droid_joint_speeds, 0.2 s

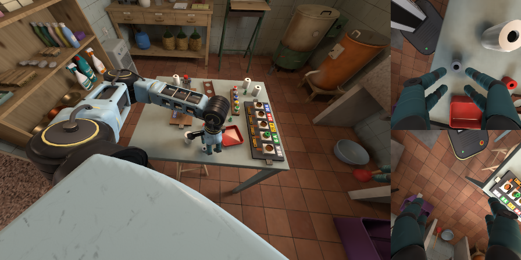R joints 112 77 -90 117 104 -106 -25, 388 -322 254, 0 0 -100, 38 93 0, 112, tips 19 -66 131, 19 66 131, -19 66 131, -19 -66 131. L joints 67 49 -84 128 -109 90 128, 348 133 42, -1 0 -100, 64 77 -1, 32, tips 19 24 131, 19 -24 131, -19 -24 131, -19 24 131. Torso joints 712. Base. Head 35 57. Camera 110 39 548, 44 31 -84, 57 -82 0

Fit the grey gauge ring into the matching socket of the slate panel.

[0.00, 0.00, 0.00, 0.00, 0.00, 0.00, 0.00, 0.00, 0.000, 0.000, 0.000, 0.000, 0.000, 0.000, 0.000, 0.000, 0.000, 0.000, 0.000, 0.000, -0.10, -0.02, -0.08, -0.06, -0.15, -0.10, -0.01, 0.71, 0.000, 0.000, 0.000, 0.000, 0.000, 0.000, 0.000, 0.000, 0.000, 0.000, 0.000, 0.000, 0.000, 0.000, 0.000, 0.00, 0.00, 0.00]
